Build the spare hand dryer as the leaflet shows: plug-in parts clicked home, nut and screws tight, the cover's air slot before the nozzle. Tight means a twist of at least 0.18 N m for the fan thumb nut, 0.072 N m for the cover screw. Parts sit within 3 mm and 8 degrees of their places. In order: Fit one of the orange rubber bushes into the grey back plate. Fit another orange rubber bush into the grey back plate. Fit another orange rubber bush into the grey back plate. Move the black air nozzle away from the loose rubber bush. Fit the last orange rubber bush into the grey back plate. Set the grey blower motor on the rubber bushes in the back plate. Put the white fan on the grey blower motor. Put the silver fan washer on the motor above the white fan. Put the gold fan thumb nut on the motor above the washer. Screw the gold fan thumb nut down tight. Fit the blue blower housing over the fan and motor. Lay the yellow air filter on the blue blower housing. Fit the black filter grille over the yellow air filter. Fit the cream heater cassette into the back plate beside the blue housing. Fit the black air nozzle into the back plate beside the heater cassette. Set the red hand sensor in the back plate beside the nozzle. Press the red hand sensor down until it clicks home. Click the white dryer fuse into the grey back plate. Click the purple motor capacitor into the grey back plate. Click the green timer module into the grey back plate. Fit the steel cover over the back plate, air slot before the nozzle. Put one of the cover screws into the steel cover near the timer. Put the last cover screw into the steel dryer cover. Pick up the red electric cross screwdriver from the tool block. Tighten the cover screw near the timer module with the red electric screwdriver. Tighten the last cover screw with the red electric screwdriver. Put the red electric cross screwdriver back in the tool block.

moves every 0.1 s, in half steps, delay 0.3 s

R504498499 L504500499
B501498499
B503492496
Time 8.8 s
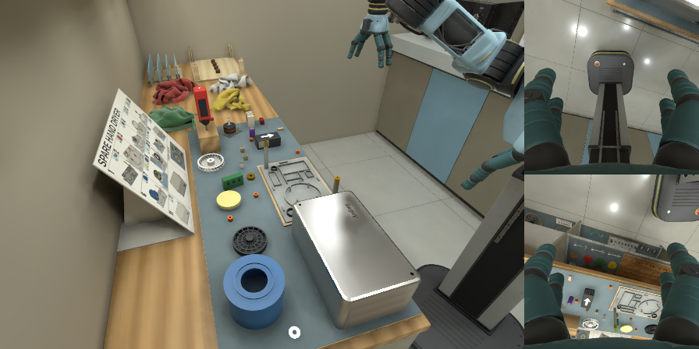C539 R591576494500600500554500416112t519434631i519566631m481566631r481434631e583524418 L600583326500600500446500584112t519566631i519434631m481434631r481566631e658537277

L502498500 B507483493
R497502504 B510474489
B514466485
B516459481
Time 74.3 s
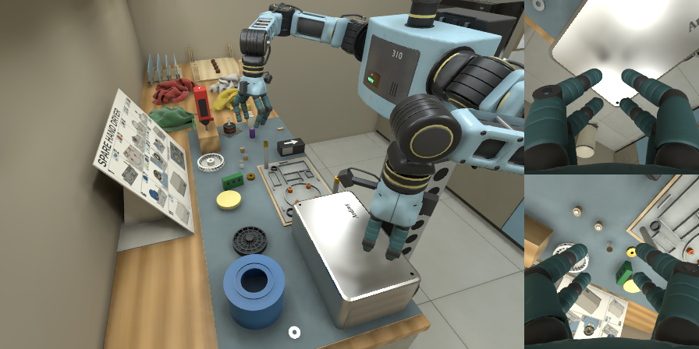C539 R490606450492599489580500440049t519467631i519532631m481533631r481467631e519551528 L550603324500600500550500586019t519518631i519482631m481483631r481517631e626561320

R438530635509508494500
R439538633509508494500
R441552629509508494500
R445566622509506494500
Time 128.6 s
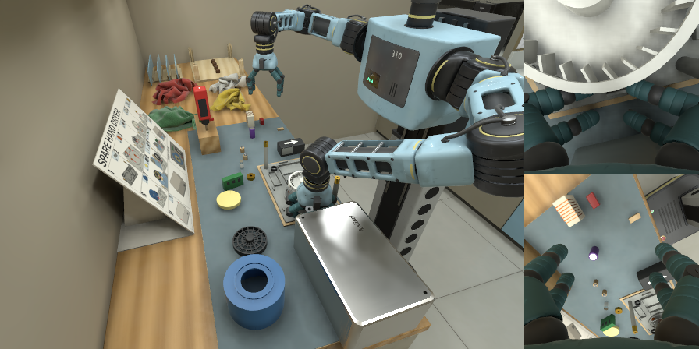C539 R503603498500600500596500474090t518447631i519553631m481553631r481447631e546558560 L530645379500599515600501498023t519519609i519480609m481480609r481520609e585560325

Lt500495500i500500501m500505500r500495500
Lt500495500m500505500r500495500
Lt500495500m500505500r500495500
Lt500495500m500505500r500495500
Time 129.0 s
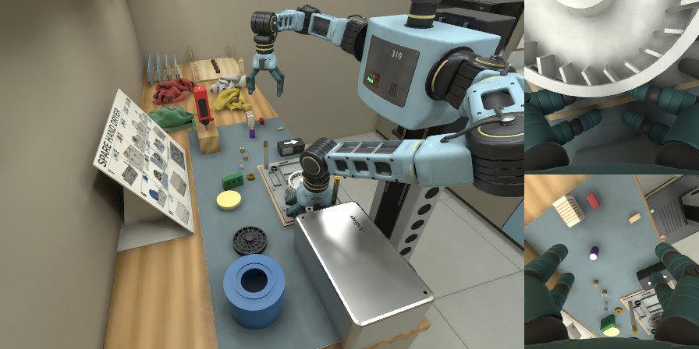C539 R503603498500600500596500474090t518447631i519553631m481553631r481447631e546558560 L530645379499599515600501499018t519516609i519482609m481483609r481517609e584560325

Lt500495500m500505500r500495500
Lt500495500m500505500r500495500
Lt500501500m500505500r500495500
Lt500499499m500501500r500499500
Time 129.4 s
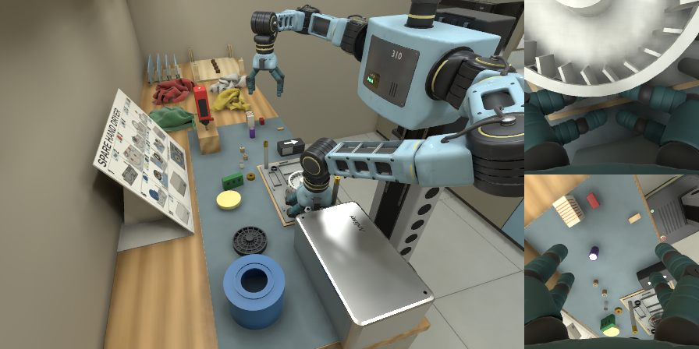C539 R503603498500600500596500474090t518447631i519553631m481553631r481447631e546558560 L530645379499599515600501498013t519510609i519481609m481489609r481511609e585560325

Lt500498498i500503499m500501498r500499498
Lt500496498i500505498m500503497r500497497
Lm500504497r500496497
Lt500496498i500506498
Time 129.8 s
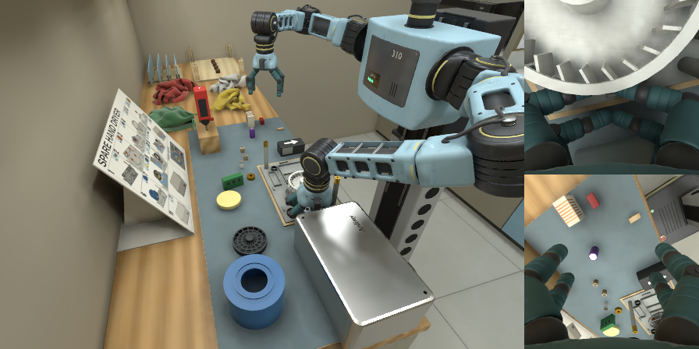C539 R503603498500600500596500474090t518447631i519553631m481553631r481447631e546558560 L530645379499599515600501498011t519508609i519481609m481493609r481507609e585560325

Li500507497m500504497r500496497
Lt500495497
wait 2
L502498500
L502494500
L502490500
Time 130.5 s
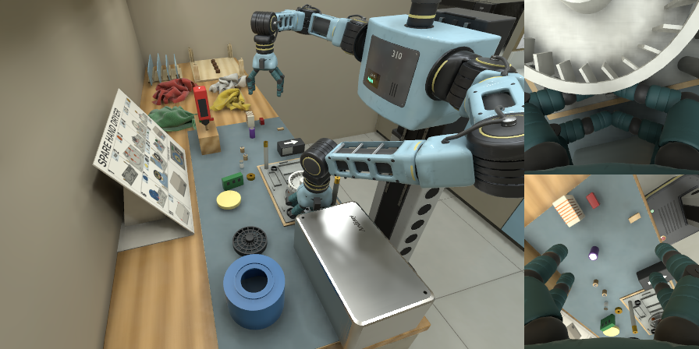C539 R503603498500600500596500474090t518447631i519553631m481553631r481447631e546558560 L530645378499599515600501499010t519507609i519481608m481494608r481506608e585560325

L502486500
L504484501
L502482500
hold
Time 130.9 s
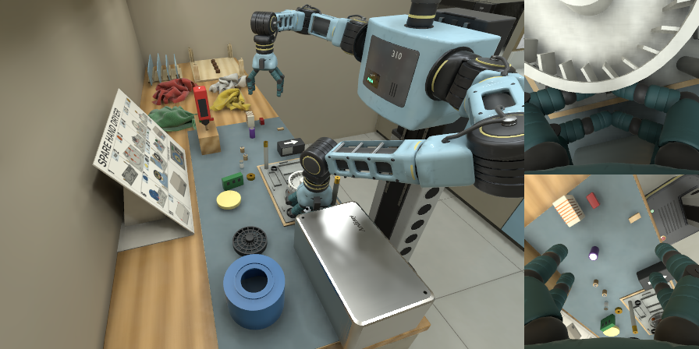C539 R503603498500600500596500474090t518447631i519553631m481553631r481447631e546558560 L530645379499599515600501498010t519507609i519481609m481494608r481506608e585560325

L502492500
hold
hold
hold
